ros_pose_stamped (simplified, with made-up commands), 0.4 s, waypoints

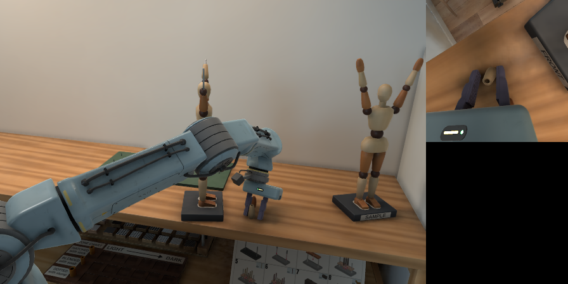R 575 -332 16, -42 12 -90, 26 96 0, 30. Camera -297 -430 541, 91 22 -34, 24 -97 2
pose: {position: {x: 0.5750, y: -0.3317, z: 0.0164}, orientation: {x: -0.130, y: -0.966, z: -0.031, w: 0.223}}
gripper: {position: 0.0303}

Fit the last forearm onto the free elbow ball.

pose: {position: {x: 0.5750, y: -0.3317, z: 0.0169}, orientation: {x: -0.126, y: -0.966, z: -0.030, w: 0.223}}
gripper: {position: 0.0133}
